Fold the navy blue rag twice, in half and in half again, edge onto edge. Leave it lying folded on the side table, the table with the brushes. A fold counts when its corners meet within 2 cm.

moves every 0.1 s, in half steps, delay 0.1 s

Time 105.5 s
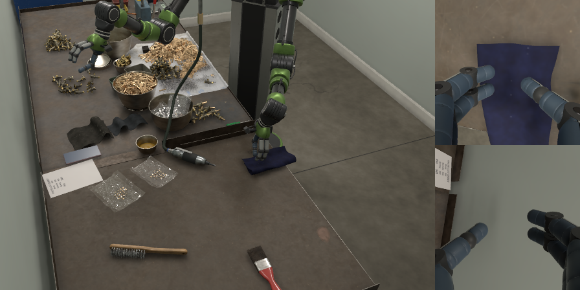C539 R365718633444539427477408468046t500468645i512531646m488531646e436726727 L544804602488594469470527592030t500524645i512477646m488477646e572745689

L487500506507498505500t500505500i500495500m500495500
L473506509514496510500t500508500i500492500m500492500
L463518509520494513500
L463530509520494513500
L473534507516496509500
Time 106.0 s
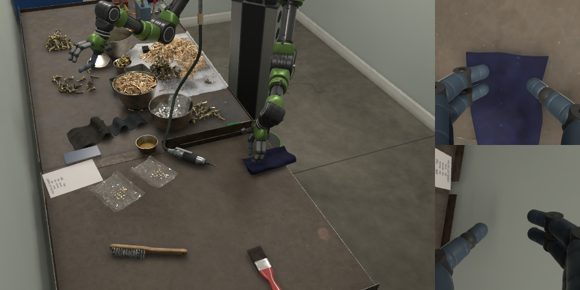C539 R365718633444539427477408468046t500468645i512531646m488531646e436726727 L539806604483596477466517593045t500532645i512470646m488470646e572743686

L487534506
L497524505
hold
hold
hold
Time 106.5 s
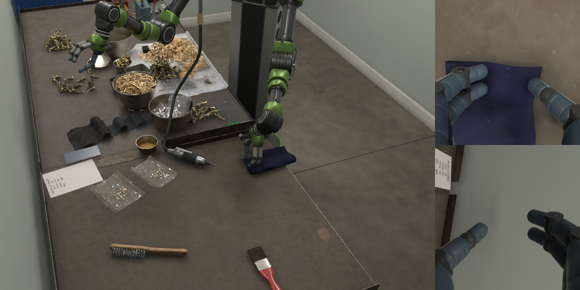C539 R365718633444539427477408468046t500468645i512531646m488531646e436726727 L537812604481596481465511593046t500532645i512469646m488469646e570740682

hold
L502502502
L502506502500498500500
L502510502
L500512502
L500512502
L501512504
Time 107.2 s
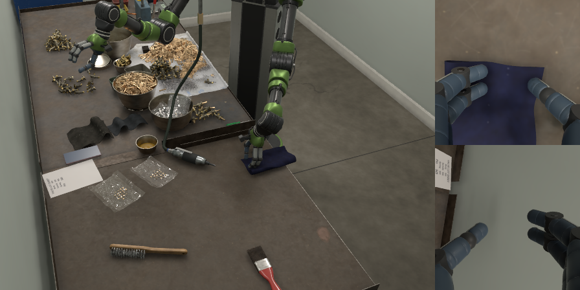C539 R365718633444539427477408468046t500468645i512531646m488531646e436726727 L537813604481596481464511593046t500532645i512469646m488469646e570739681

L500498502t500500501
hold
Lt500501501
Lt500501501
hold
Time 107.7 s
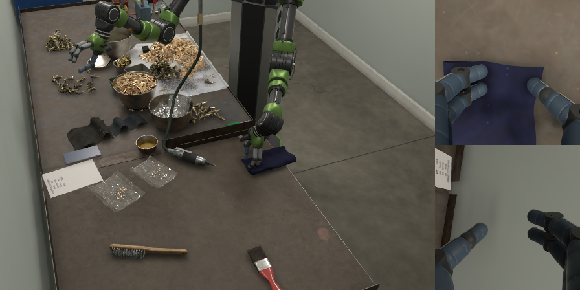C539 R365718633444539427477408468046t500468645i512531646m488531646e436726727 L537813604481596482464510593046t500532645i512469646m488469646e570739681

hold
L503500504t500492500
hold
Lt500492499
hold
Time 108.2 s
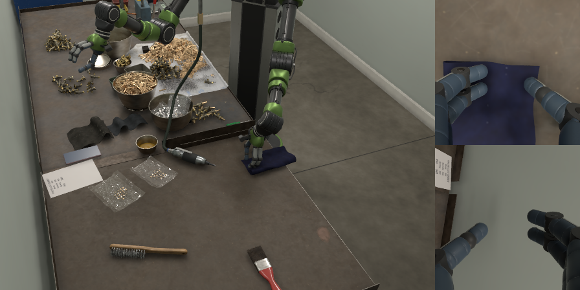C539 R365718633444539427477408468046t500468645i512531646m488531646e436726727 L537813604481596482464511593040t500527646i512469646m488469646e570739681

Lt500498500
L501498504
hold
hold
hold
hold
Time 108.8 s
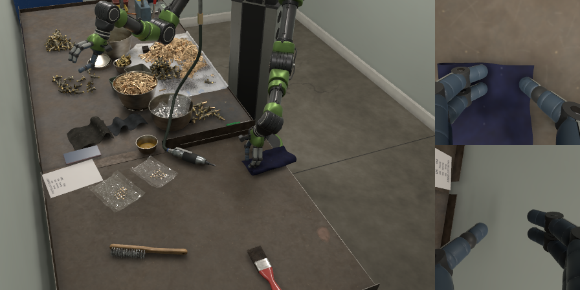C539 R365718633444539427477408468046t500468645i512531646m488531646e436726727 L537813604481596481464511593036t500522646i512469646m488469646e570739682

L500502500504500501500
L502504500507502503500
L502504500
hold
hold
hold
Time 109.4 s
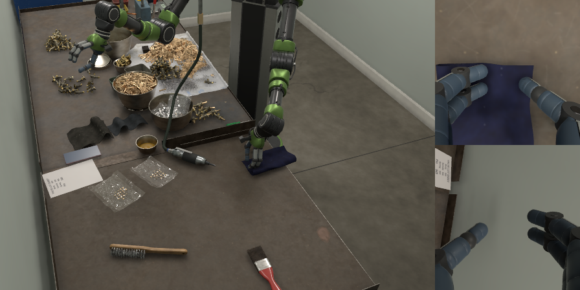C539 R365718633444539427477408469046t500468645i512531646m488531646e436726727 L537813604480597485465508593036t500522645i512469646m488469646e570737679

L500504502502500500500
L502504502504498501500
L502504500506498501500
hold
Lm500499501
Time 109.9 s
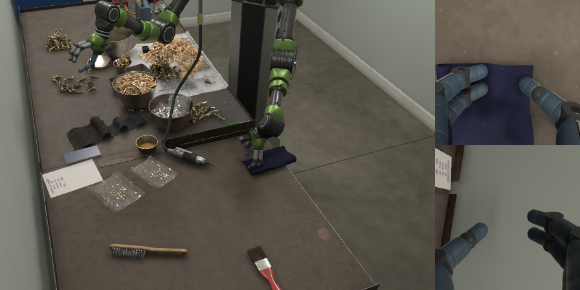C539 R365718633444539427477408469046t500468645i512531646m488531646e436726727 L537814604479597487464505593036t500522645i512469646m488470646e570735677

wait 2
Lt500495501
hold
Lt500494500
Lt500493499
hold
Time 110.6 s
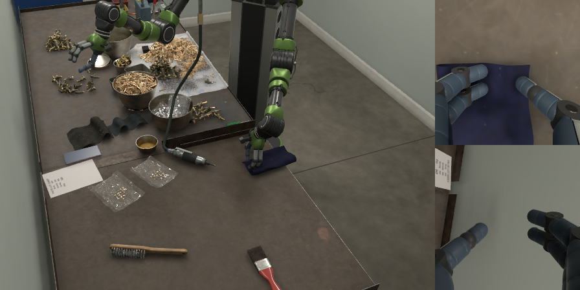C539 R365718633444539427477408469046t500468645i512531646m488531646e436726727 L537813604480597487464505593031t500518646i512469646m488470646e570734676

hold
hold
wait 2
L503502506502500502500
L503502506505500503500
hold
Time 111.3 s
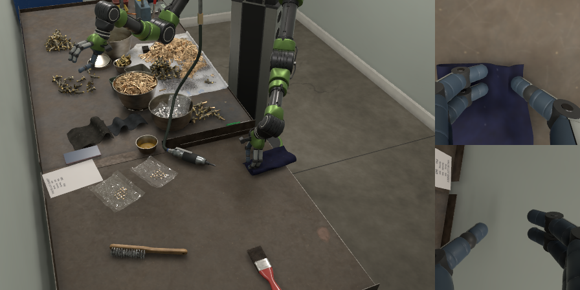C539 R365718633444539427477408469046t500468645i512531646m488531646e436726727 L537813604480597487464505593026t500513645i512469646m488470646e570734676

L503502504505500503500
hold
hold
hold
Lt500492498
Lt500491497
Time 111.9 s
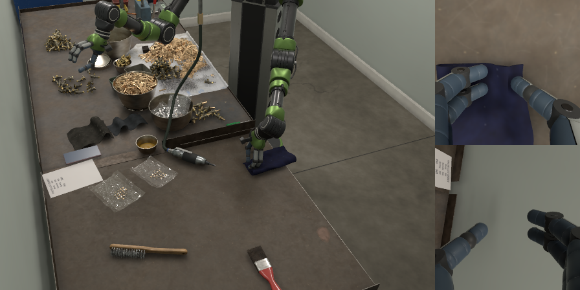C539 R365718633444539427477408469046t500468645i512531646m488531646e436726727 L537813604478597489464503593026t500513645i512469646m488470646e570732675

Lt500491497
hold
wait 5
Lt500501500i500504500m500504501
hold
Li500505501m500504501
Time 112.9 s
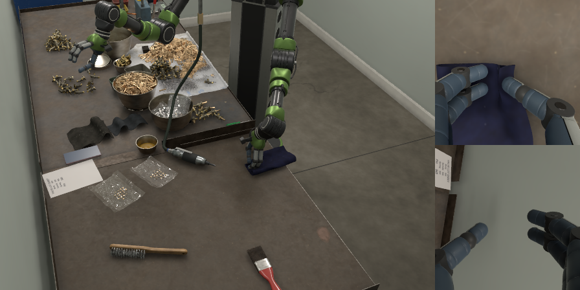C539 R365718633444539427477408469046t500468645i512531646m488531646e436726727 L537813604478597489464503593016t500503642i512470646m488470646e570732675

Li500505500m500505500
Lt500499500i500505500m500505500
Li500505500m500505500
Li500503500m500505500
Lm500505500
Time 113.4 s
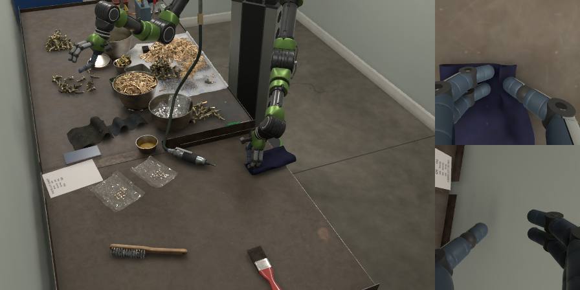C539 R365718633444539427477408468046t500468645i512531646m488531646e436726727 L537813603478597489464503593011t500504643i512477647m488473646e570732675

hold
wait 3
L499506506501500492500
L497506509499500482500
L497506509497498474500
L497506509495498470500
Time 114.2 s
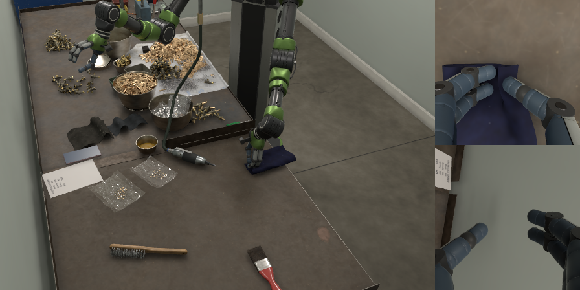C539 R365718633444539427477408468046t500468645i512531646m488531646e436726727 L537813603483598488464505593009t500503643i512478647m488476646e569732675

L497506507495498470500
L499506504495498470500
L499504504496498478500
hold
Lm500502500
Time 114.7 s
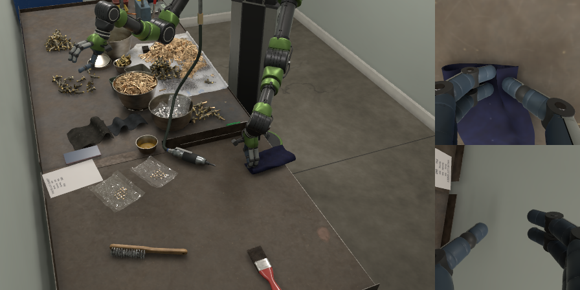C539 R365718633444539427477408469046t500468645i512531646m488531646e436726727 L537814604504599485465516592008t500503642i512478647m488477647e564733677

hold
hold
L503502504i500494500m500494500
Li500492502m500492502
Li500492502m500492502
Li500492501m500492501
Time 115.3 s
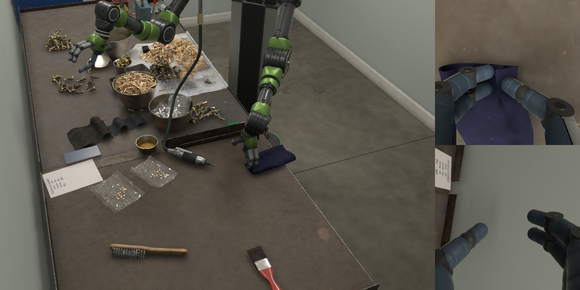C539 R365718633444539427477408469046t500468645i512531646m488531646e436726727 L536814604505599484465517592011t500502642i512475647m488473647e563733677

Li500492501m500492501
Li500493500m500493500
Li500493500m500493500
Li500494500m500494500
Li500493500m500494500
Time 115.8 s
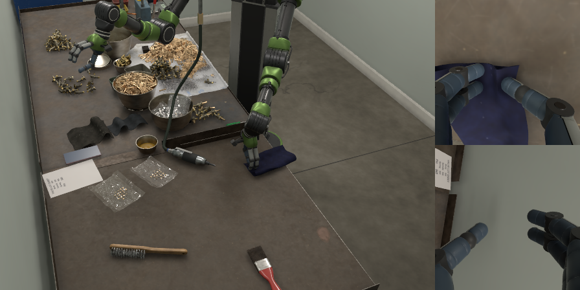C539 R365718633444539427477408468046t500468645i512531646m488531646e436726727 L536814604505599484465517592021t500502642i512464648m488463648e563733677

Li500494499m500494499
Li500494499m500495499
Li500494499m500495499
Li500494499m500494499
Li500494499m500495499
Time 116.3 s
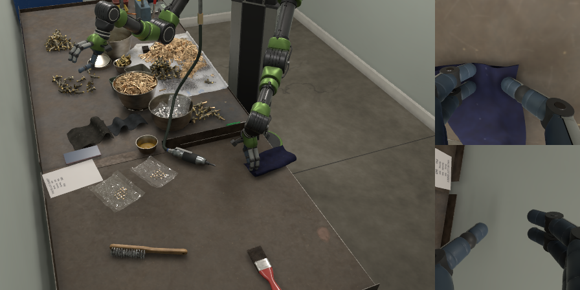C539 R365718633444539427477408468046t500468645i512531646m488531646e436726727 L536814604505599484465517592030t500502642i512455648m488455648e563733677

Lm500496499
hold
L503494504
L503478504
L503462504
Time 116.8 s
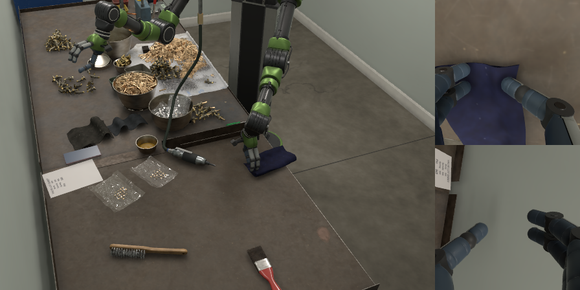C539 R365718633444539427477408468046t500468645i512531646m488531646e436726727 L537814604505599484465516592036t500502642i512450647m488449647e563733677

L502448502
L500450502
L500466502
hold
hold
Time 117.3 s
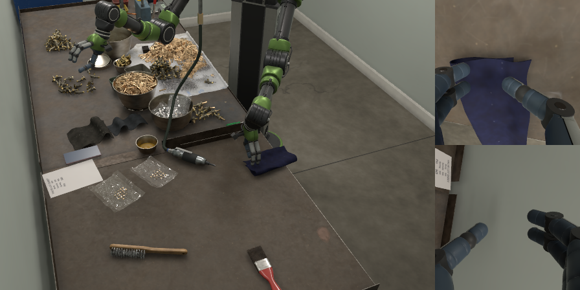C539 R365718633444539427477408469046t500468645i512531646m488531646e436726727 L537805604505599484465517592036t500503642i512450647m488449646e564736679

hold
Lt500508503i500507500m500507500
Lt500506500i500508500m500508500
Lt500508502i500508500m500508500
Lt500508502i500506501m500506501
Lt500510503i500506501m500506501
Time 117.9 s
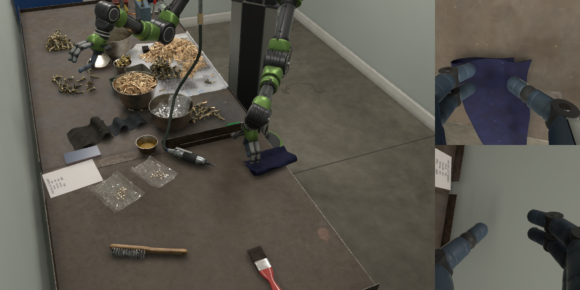C539 R365718633444539427477408468046t500468645i512531646m488531646e436726727 L537805604505599484465516592036t500509644i512456647m488456646e564736679

Lt500509502i500506501m500506501
Lt500508501i500506500m500506500
Lt500507501i500506500m500506500
Lt500507500i500506500m500506500
Lt500507500i500506500m500506500
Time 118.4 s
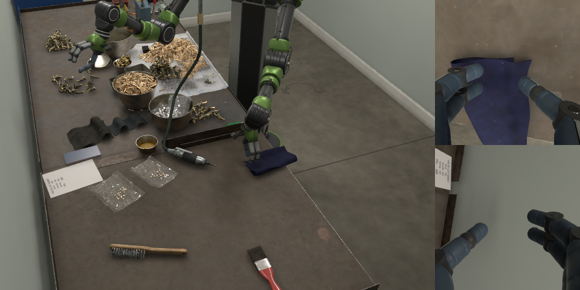C539 R365718633444539427477408468046t500468645i512531646m488531646e436726727 L537805604505599484465516592040t500522647i512465647m488465647e564736679

Lt500507500i500506500m500506500
Lt500508500i500506500m500506500
Lt500508500i500506500m500506500
L502496502500500502500t500508500i500506500m500506500
L512486490506496509500t500508500i500506500m500506500
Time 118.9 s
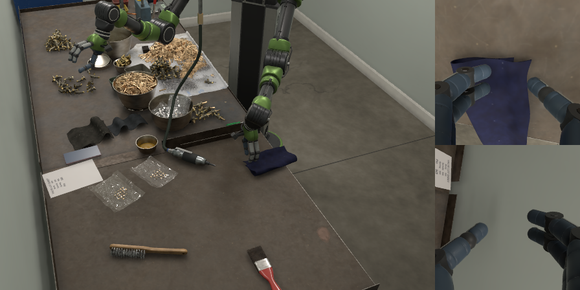C539 R365718633444539427477408468046t500468645i512531646m488531646e436726727 L537805604505599484465516592043t500534647i512474648m488473647e564736679

L523474478509490517500t500508499i500506499m500506499
L529468469512488522500t500507499i500506499m500506499
L529468469514488522500t500506499m500505499
L521476478511492516500
Lm500502500
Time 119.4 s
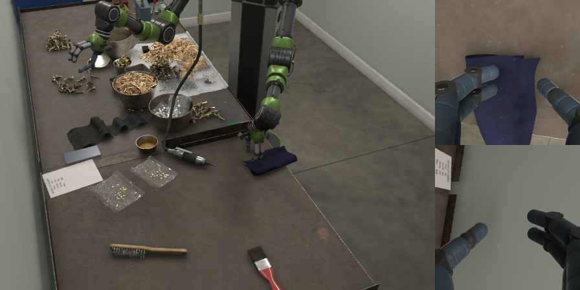C539 R365718633444539427477408468046t500468645i512531646m488531646e436726727 L540801599495599491458506591046t500545646i512482647m488482647e568729672

Li500501500
hold
L501498504
hold
hold
